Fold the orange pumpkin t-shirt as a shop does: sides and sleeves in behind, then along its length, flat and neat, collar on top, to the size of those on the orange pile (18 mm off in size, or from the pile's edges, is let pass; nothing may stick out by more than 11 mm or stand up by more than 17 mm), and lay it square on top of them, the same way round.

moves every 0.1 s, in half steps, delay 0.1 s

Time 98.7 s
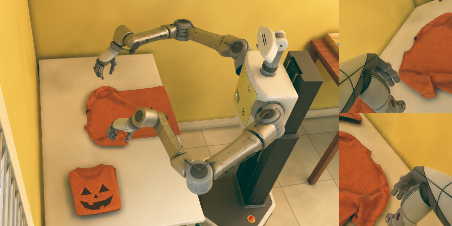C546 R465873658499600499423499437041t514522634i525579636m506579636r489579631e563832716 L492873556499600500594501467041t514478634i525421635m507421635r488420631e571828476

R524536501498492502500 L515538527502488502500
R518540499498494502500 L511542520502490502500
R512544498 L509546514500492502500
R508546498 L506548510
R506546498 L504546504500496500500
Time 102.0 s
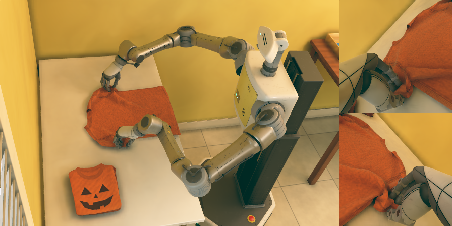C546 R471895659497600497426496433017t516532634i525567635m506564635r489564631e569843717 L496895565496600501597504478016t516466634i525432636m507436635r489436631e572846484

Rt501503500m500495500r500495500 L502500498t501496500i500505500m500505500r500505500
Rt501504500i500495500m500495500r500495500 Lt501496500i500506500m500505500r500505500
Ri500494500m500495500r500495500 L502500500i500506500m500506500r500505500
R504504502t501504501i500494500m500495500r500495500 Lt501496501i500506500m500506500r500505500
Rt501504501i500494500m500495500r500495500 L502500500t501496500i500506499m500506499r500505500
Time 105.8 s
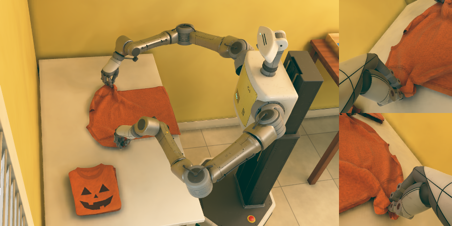C546 R470891661498600497438496421000t517543635i525554636m504551636r489551632e566839717 L495891561497600502591504459000t517458635i524445636m509446637r489449631e573839479

R489496514494472502500t505538480 L493496474504530506500t505460479
R487494515494474504500t505538480 L493498472504530504500t505460479
R487496517494474504500t505538480 L495498470504530504500t505460479
R487496517496474502500t505538480 L495496470504530506500t505460479
R487496515496476502500t505538480 L495496470504526506500t505460479
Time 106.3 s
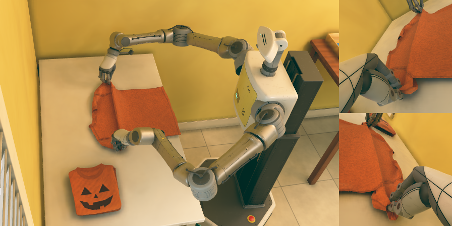C546 R466890665496599490460489409000t517544635i525554636m504551636r489551632e561839712 L493890555493600506576509436000t517458635i524444636m509446637r489449631e576833472

R487496515496480502500t505538480 L493498474504522504500t505460479
R490498512498484502500t505538480 L495500478502518502500t505460479e496470496
R494498508498490502500t505537480 L499500484502512502500t505460479e496478498
Rt505537480 Lt505460479
Rt505537480 Lt505460479
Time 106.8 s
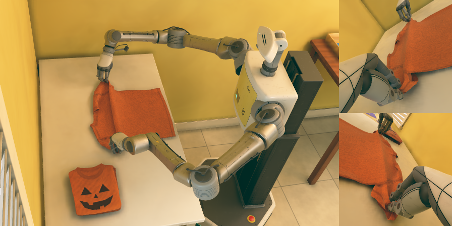C546 R462890668496599486474485405000t517544634i525554636m504551636r489551632e555837704 L491890550491599511564514425000t517458635i524444636m509446637r489449631e576826469

R504496502502500500500t505537480 Lt505460479
Rt505537480 Lt505460479
Rt505537480 Lt505460479
R504500504502500500500t505537480 L504504498t505460479
R506504504504500500500t505537480 L506508498498500498500t505460479
R510510504t505537480 L510514500496500496500t505460479
R514514503506500500500t505537480 L514518499496498496500t505460479
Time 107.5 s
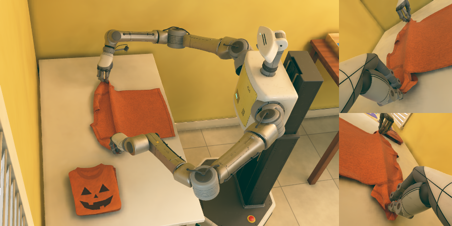C546 R463891668497599487474486404000t517544634i525554636m504551636r489551632e555837704 L491891550491599510564514425000t517458635i524444636m509446637r489449631e576826469

R516512505506500498500t505537480 L516518501496498496500t505460479
R518508505506502498500t505537480 L518514501t505460479
R518504505t505537480 L518508501498500498500t505460479
R520502507t505537480 L520504499t505460479
R522500507t505537480 L520502501t505460479
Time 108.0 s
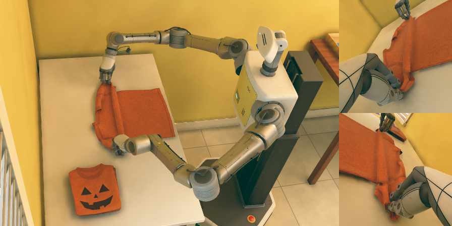C546 R466894668498599490473490404000t517544634i525555636m504551636r489551632e558839707 L494894551493599508565511425000t517458635i524444636m509446637r489449631e577828469

R522500507502500500500t505537480 L520502501t505460479
R522500507t505537480 L522502501t505460479
R524500507t505537480 L524502499t505460479
R524498507t505537480 L524502499t505460479
R522498507t505537480 L520500499t505460479
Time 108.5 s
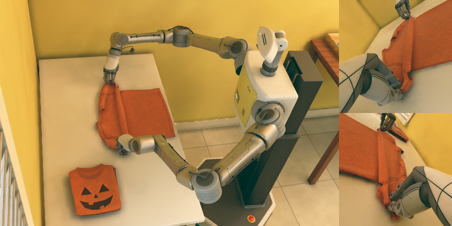C546 R472895669498600491474490404000t517544634i525555636m504551636r489551632e562840712 L499895552493599508565510425000t517458635i524444636m509446637r489449631e579830467

R518498505t505537480 L518500501t505460479
R514498505t505537480e504494508 L514502499t505460479
Rt505537480 L510502498t505460479
Rt505537480 Lt505460479
Rt505537480 Lt505460479
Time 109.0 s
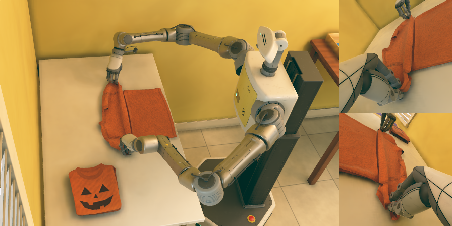C546 R475894670498600491474490404000t517544634i525555636m504551636r489551632e565839716 L502895553493599508565510425000t517458635i524444636m509446637r489449631e581831466

R504500502t505537480 Lt505460479
Rt505537480 Lt505460479
R504498502t505536481m501489493r500501500 L504500498t505461480i495522489m496514492
R504494500t502523489i497488495m501497497r500507501 L504496500t503474488i498512494m497506495r500493501
R504492498t499499498i499507500m501511499r500519502 L504494500t499499497i500492500m499490499r500485501
Rt497483500i500517500m501517500r500520500 L504496500t497515499i500484500m499481499r500481501
R504496500t497479501i500518499m502522501r500513499 Lt497520500i499482500m499483499r500488499
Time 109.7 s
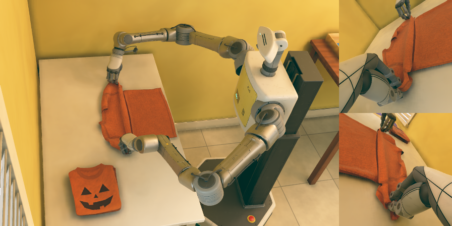C546 R475894670498600491474490404000t518545633i526558637m505555635r489559633e566839716 L502894553493599508565510425000t518455634i526440636m508442636r488442632e580830466

Rt497481501i499515498m501516500r500508498 Lt497518501i499488499m498487499r500491499
Rt499493500i499506499m500507500 Lt499506501i499496499m499496500r500494499
Rt500499500i499501500m500501500r500503500
Rt500502500 Lt500499500
hold
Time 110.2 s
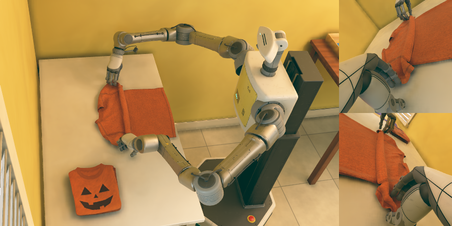C546 R476894670498600491474491404035t514525634i525576635m506576635r489575631e566839716 L502894553494600508565510425034t514474634i525425635m506425635r488425631e580830466

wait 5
R500496500
hold
hold
R502498498
R502494498 L502494498
R502482498e496486494 L502482498e494478504
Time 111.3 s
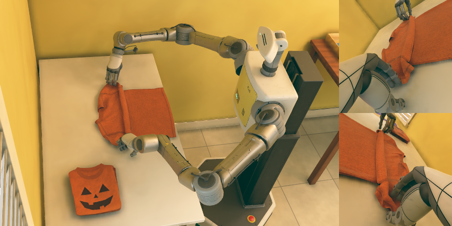C546 R475894670498600491473491404033t515527634i525575635m507575635r489575631e565839716 L502894553494600508565510425033t515474634i525425635m506425636r488425631e580830466

R502466498e496470494 L502466500e494464504
R504452498e496460494 L502452500e496456504
R504444498e496456496 L504444500e496452502
R502450500e494458494 L502450498e496454502
R502458500e494462492 L502460498e496460504
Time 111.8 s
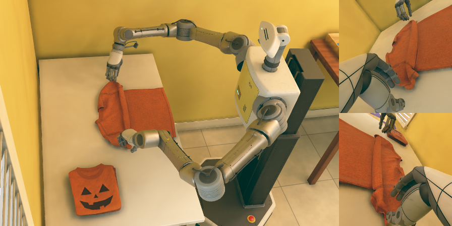C546 R475884670498600491473491404033t515527634i525575635m507575635r489575631e566831717 L502885553494600508565510425033t515474634i525425635m506425636r488425631e580821466

R502458498e494460492 L502460498e496460504
R502454498e494458494 L502454498e496458504
R504456500e496462494 L502458498e496460504
R504454500e496460494 L502456500e496458504
R502456498e494458492 L504456500e496458504
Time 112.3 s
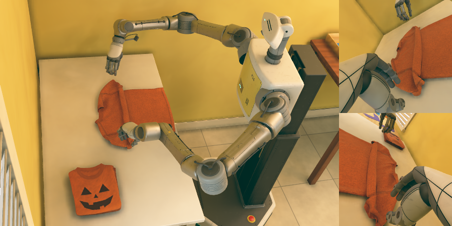C546 R475873670498600491473491404033t515527634i525575635m507575635r489575631e566820717 L502873553494600508565510425033t515474634i525425635m506425636r488425631e580810466

R502462498e494460490 L502462500e496462504
R502476498e494474490 L502478498e496474506
hold
hold
hold
